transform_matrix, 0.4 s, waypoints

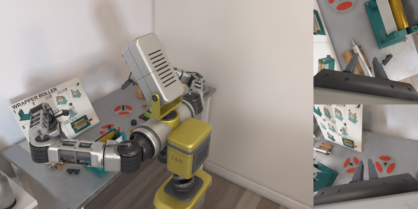R 536 -277 1086, 59 39 -71, 55 -83 0, 14. L 517 172 978, -15 -33 -93, -85 52 -5, 42. Base. Camera -452 732 1794, 51 -69 -51, -81 -59 -1
right matrix: 0.589 0.551 0.591 0.536 0.393 -0.834 0.387 -0.277 0.706 0.004 -0.708 1.086; gripper: 0.014
left matrix: -0.504 -0.851 -0.148 0.517 -0.785 0.523 -0.332 0.172 0.360 -0.051 -0.932 0.978; gripper: 0.042
base: 0.000 0.000 0.000

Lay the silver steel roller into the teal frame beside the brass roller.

right matrix: 0.589 0.551 0.591 0.536 0.393 -0.834 0.386 -0.277 0.706 0.005 -0.708 1.085
left matrix: -0.131 -0.991 -0.031 0.531 -0.845 0.128 -0.520 0.194 0.519 -0.042 -0.854 0.957
